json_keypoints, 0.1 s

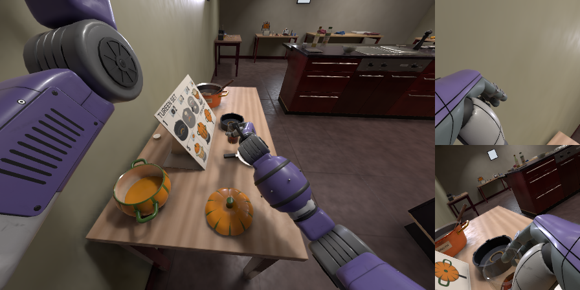R 677 -16 132, 60 60 -53, 74 -67 7, 43, tips 15 16 124, 21 72 125, 4 75 125, -13 74 121. L 632 296 622, 71 -18 -69, -42 -88 -21, 96, tips 15 12 123, 21 -106 124, 4 -106 125, -13 -107 122. Base. Head 5 43. Camera 174 7 505, 73 7 -68, 9 -100 0
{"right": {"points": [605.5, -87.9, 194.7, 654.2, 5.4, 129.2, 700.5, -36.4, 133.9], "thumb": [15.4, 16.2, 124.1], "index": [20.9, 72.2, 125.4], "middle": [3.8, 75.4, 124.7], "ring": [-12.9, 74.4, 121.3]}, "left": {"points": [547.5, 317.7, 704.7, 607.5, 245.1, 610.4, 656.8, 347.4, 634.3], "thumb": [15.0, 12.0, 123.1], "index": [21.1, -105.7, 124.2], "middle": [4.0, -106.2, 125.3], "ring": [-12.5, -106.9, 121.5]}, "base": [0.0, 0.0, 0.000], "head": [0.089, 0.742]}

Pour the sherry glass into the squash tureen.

{"right": {"points": [566.0, -66.1, 208.6, 614.0, 24.0, 141.2, 651.7, -4.9, 146.3], "thumb": [17.0, 43.7, 117.6], "index": [20.2, 55.0, 121.1], "middle": [4.1, 66.8, 122.6], "ring": [-12.4, 70.9, 120.7]}, "left": {"points": [547.1, 317.9, 704.5, 607.1, 245.3, 610.2, 656.3, 347.6, 634.2], "thumb": [15.0, 11.9, 123.1], "middle": [3.9, -106.2, 125.3]}}
